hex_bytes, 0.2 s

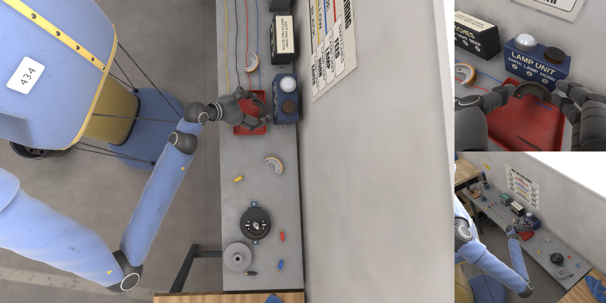R 109 933 240, 76 60 25, 40 -13 -90, 73, tips 0 -41 176, 15 59 178, -15 51 180. Base. Camera 1009, 0 100 8, 100 0 0

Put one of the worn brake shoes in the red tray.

7827B084980B7F77DD9E6800800800800800800800800800800800800
